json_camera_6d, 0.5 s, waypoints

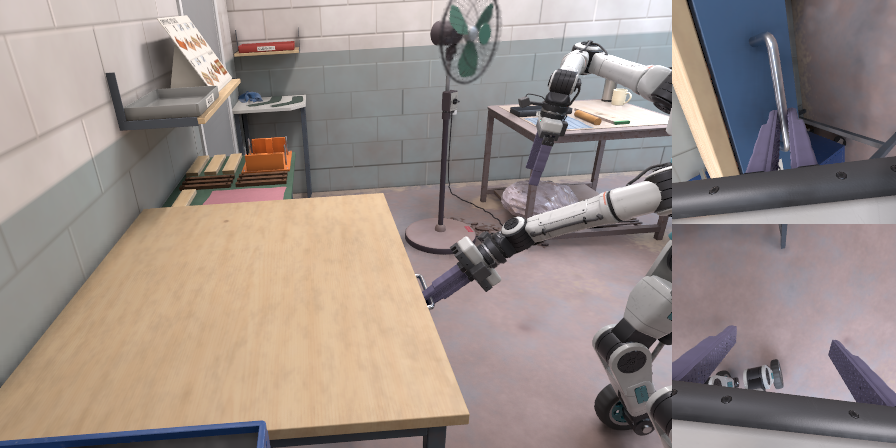R 572 -149 1354, -12 87 48, 29 -43 86, 128. L 218 179 1113, -76 61 24, 65 67 36, 12. Base. Camera 694, -5 -90 -43
{"right": {"position": [0.572, -0.149, 1.354], "rotation": [-0.950, -0.238, 0.205, 0.291, -0.428, 0.856], "gripper": 0.128}, "left": {"position": [0.218, 0.179, 1.113], "rotation": [-0.059, -0.426, 0.903, 0.650, 0.670, 0.359], "gripper": 0.012}, "base": [0.000, 0.000, 0.000]}

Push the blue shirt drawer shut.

{"right": {"position": [0.571, -0.149, 1.355], "rotation": [-0.950, -0.237, 0.205, 0.291, -0.428, 0.856], "gripper": 0.128}, "left": {"position": [0.204, 0.180, 1.113], "rotation": [-0.052, -0.429, 0.902, 0.646, 0.674, 0.358], "gripper": 0.000}, "base": [0.000, 0.000, 0.000]}
